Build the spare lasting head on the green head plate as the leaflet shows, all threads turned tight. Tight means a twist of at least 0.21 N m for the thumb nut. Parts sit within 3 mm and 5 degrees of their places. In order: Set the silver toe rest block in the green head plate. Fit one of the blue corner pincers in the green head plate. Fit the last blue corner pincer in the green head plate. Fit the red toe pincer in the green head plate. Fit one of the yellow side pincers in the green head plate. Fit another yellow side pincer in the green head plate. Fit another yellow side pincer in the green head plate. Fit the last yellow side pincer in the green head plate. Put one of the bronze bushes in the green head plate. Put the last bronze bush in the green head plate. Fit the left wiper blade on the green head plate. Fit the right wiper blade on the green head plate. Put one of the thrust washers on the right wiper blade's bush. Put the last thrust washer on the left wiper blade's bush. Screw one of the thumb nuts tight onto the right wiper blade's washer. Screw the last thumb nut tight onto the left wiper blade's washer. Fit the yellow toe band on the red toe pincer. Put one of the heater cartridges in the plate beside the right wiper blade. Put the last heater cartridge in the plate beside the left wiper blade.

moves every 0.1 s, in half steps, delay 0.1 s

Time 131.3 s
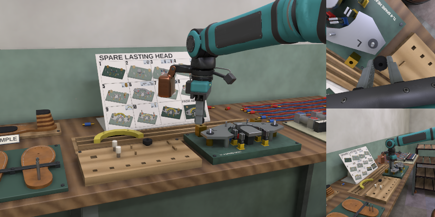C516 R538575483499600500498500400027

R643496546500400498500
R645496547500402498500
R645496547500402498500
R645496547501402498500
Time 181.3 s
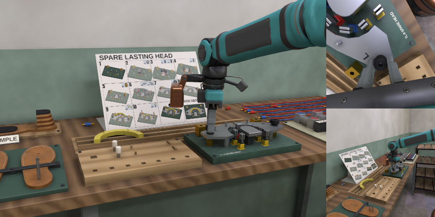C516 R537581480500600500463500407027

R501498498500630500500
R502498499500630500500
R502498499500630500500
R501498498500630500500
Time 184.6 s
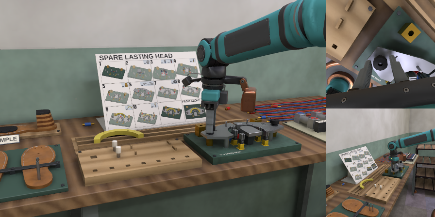C516 R537582480501600500498500600038

R502496498500370500500
R500496498500370500500
R501496498502370501500
R501498498502372501500
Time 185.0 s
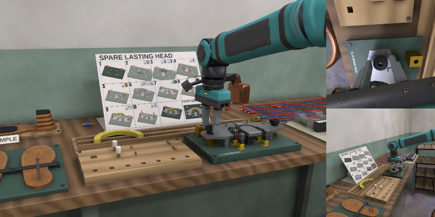C516 R537581480501600500432501573038

R503498497501372502500
R501498497500370500500
R501496497500370500500
R500496498500370500500
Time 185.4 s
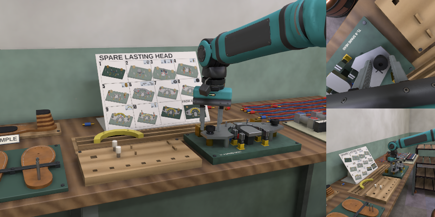C516 R537582480500600500400500499038

R502496498500370502500
R503498499499370502500
R502498497502370501500
R500498497501372501500
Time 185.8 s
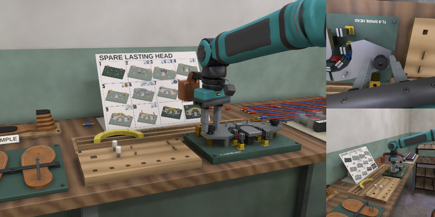C516 R537582480500600500442500418038

R500496497500372500500
R502498499498370501500
R502498500500370500500
R502498498500370500500
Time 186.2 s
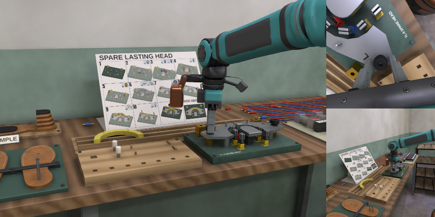C516 R537582480500600500512500401038

R501496496500370500500
R502496496500370500500
R501496498500370500500
R502498499500392500500
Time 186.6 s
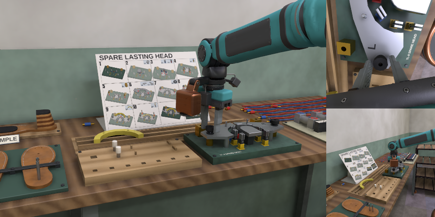C516 R537581480500600500587500451038

R502498499499430498500
R501498497500466500500
R501496498500488500500
hold
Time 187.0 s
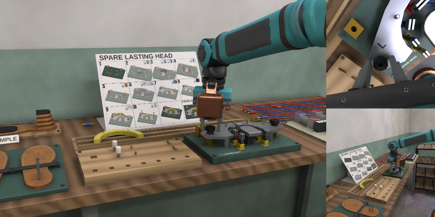C516 R537581480500600500598500482038

hold
R500498498500500500462
hold
hold
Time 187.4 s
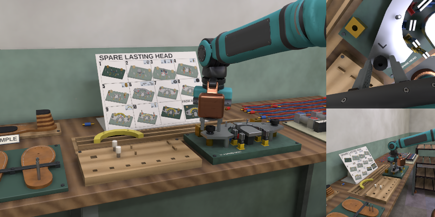C516 R537581480500600500598500482028

hold
R502498498500526500500
R502498498500570500500
R502498498500608500500
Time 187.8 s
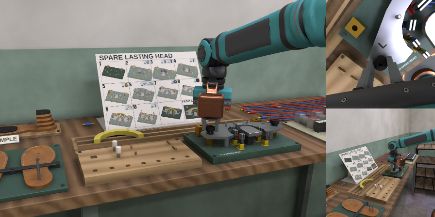C516 R537581480500600500596500473027

R501498497500626500500
R502498499500630500500
R501498499500630500500
R501498498500630500500
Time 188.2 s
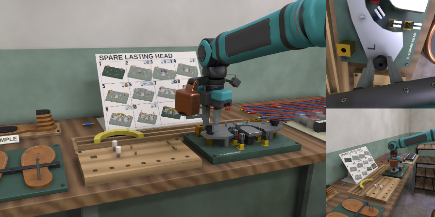C516 R537582480500600500538500408027

R501498498500630500500
R500498498500630500500
R502498498500628500500
R501498498500628500500
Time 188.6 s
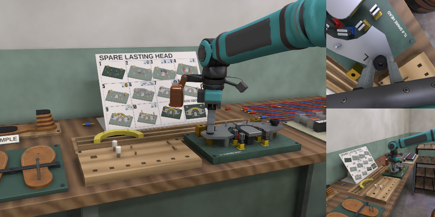C516 R537582480499600500458500409027

R502498499500630500500
R502498499500630500500
R501498498500630500500
R501498498500630500500
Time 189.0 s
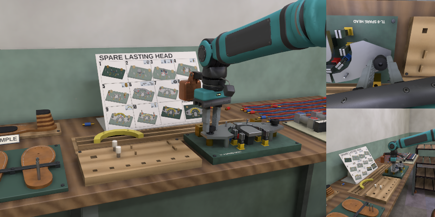C516 R537582480500600500404500471027

R501498498500630500500
R502498498500630500500
R502498498500630500500
R501498497500630500500
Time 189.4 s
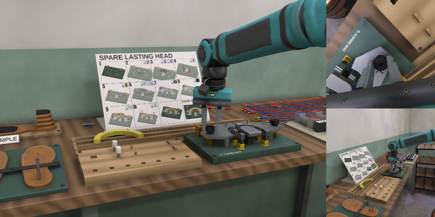C516 R537582480500600501414500551027

R502498499500630500500
R501498499500630500500
R501498498500630500500
R501498498500630500500
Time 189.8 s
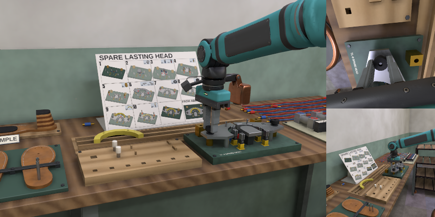C516 R537582480501600500471500596027

R502498498500630500500
R502498498500630500500
R502498498500630500500
R501498497500608500500
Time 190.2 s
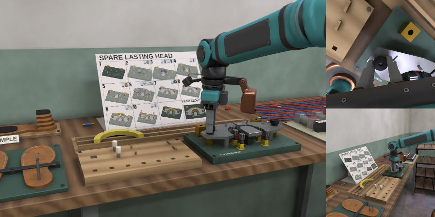C516 R537582480501600500551500586027

R502498499500570500500
R501498499500534500500
hold
hold
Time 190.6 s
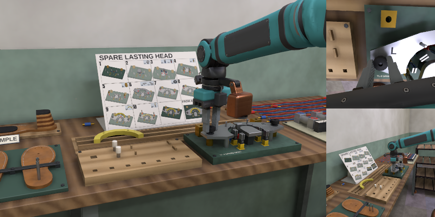C516 R537582480501600500582500557027

hold
R501498498500500500511
hold
hold
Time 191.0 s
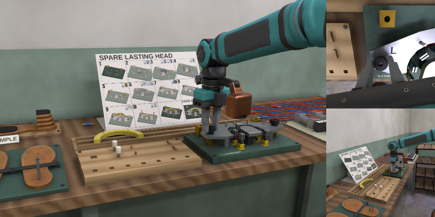C516 R537582480501600500583500556038

R502496497
R502496497500492500500
R502496497500454500500
R501498498500410500500
R501496498499380502500
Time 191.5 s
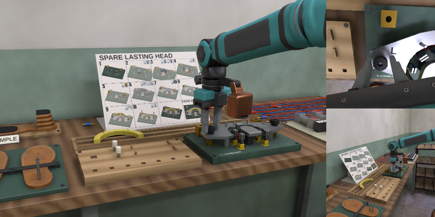C516 R537582480501600500565500576038

R502496499501372502500
R501496497501370502500
R501498498500370500500
R500498498500370500500
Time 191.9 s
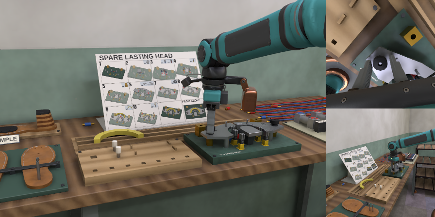C516 R537582480500600500488500599038

R500498498500370500500
R501496496502370501500
R502496497502370501500
R501498499501370501500
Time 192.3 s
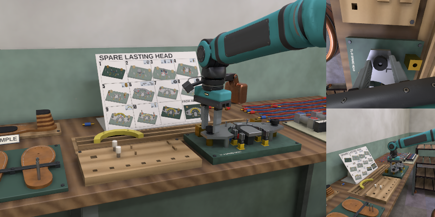C516 R537582480500600500425500566038

R502498499500370500500
R502498499500372500500
R502496498500372500500
R502496498500370502500
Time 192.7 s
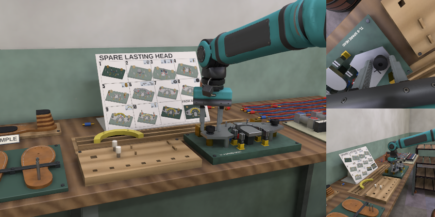C516 R537582480501600500402501478038

R501496496500370502500
R501498498499370502500
R501498498500370500500
R502498499500370500500
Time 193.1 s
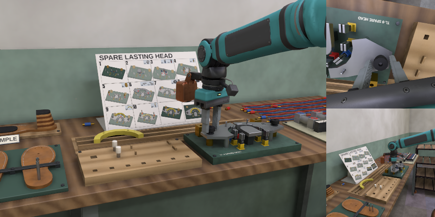C516 R537582480500600500451500413038

R501496497501370502500
R501496497501372502500
R502498498500372500500
R502498498500370500500
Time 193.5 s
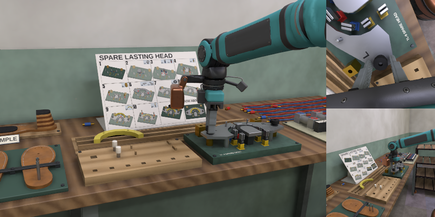C516 R537582480500600500532500405038

R501498498498370499500
R501496498500370500500
R501498499500378500500
R502496496500410500500
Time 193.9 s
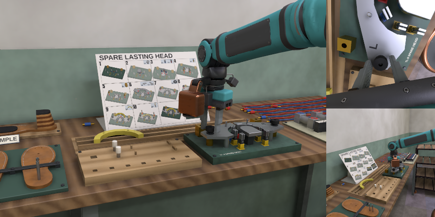C516 R537582480500600500587500451038

R501498497500448500500
R501498498500478500500
hold
hold
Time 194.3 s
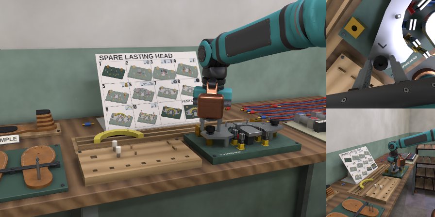C516 R537582480500600500598500482038

R502496498500502500462
hold
hold
hold
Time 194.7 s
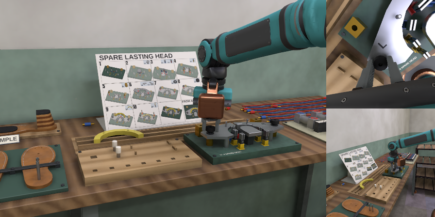C516 R537582480500600500598500481027

R502496498500508500500
R502496498500546500500
R502496498500590500500
R501498498500620500500
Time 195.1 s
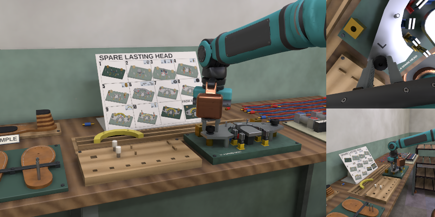C516 R537582480500600500590500457027

R502498499500628500500
R502496499500630500500
R501496498500630500500
R501496498500630500500
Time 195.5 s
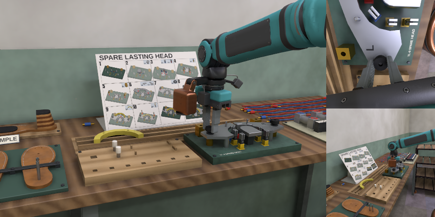C516 R537582480499600500529500404027

R502496499500628500500
R502496498500628500500
R502496498500630500500
R501496497500630500500
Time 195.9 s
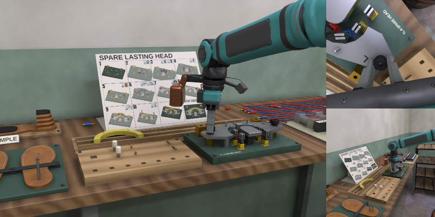C516 R537582480499600500458500409027

R502496499500630500500
R501498499500630500500
R501498498500630500500
R501498498500630500500
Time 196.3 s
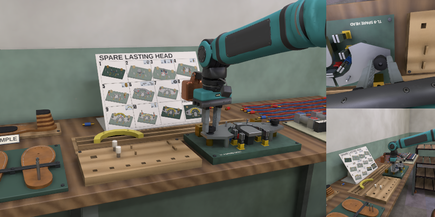C516 R537582480500600501402500481027

R502498498500630500500
R502496498500630500500
R501496498500630500500
R501496497500630500500
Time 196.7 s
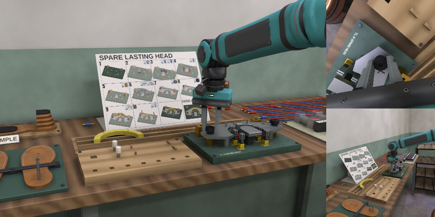C516 R537582480500600500414500551027

R502496499500630500500
R501496498500630500500
R501496498500630500500
R501496498500630500500
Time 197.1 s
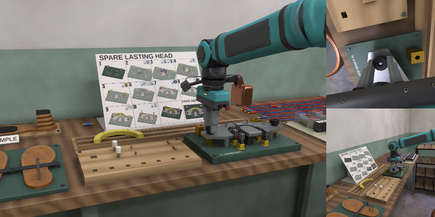C516 R537582480501600500491500600027

R502496498500630500500
R502498498500630500500
R501498497500622500500
R502496499500590500500
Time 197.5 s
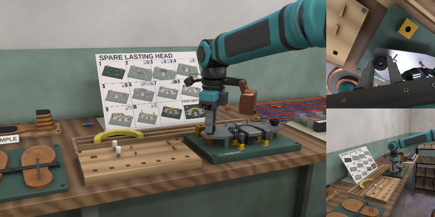C516 R537582480500600500560500580027

R501496499500552500500
hold
R501496498500506500500
hold
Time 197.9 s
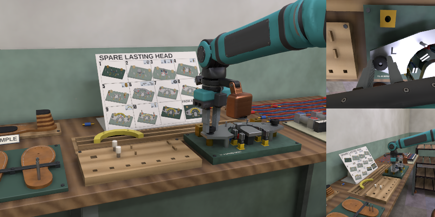C516 R537582480500600499582500557027

hold
R501496498500500500511
hold
hold
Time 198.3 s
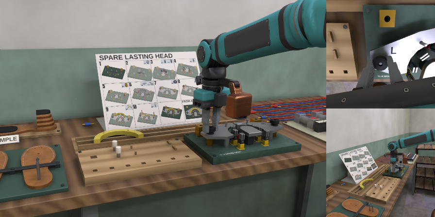C516 R537582480501600499583500556038

hold
R502498497500492500500
R501498498500454500500
R501498498502410501500
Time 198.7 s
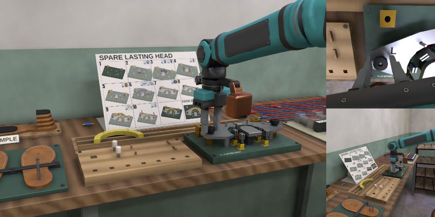C516 R537582480501600499572500569038

R501498498502380501500
R502496496500372500500
R501496497500370500500
R501498497500370500500
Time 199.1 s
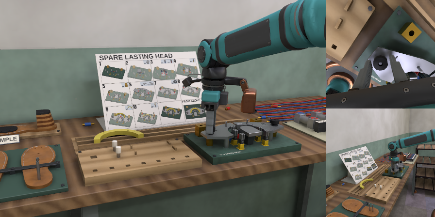C516 R537582480500600500509500600038

R502498498500370500500
R502498498500370500500
R501496498502370501500
R501496498502370501500
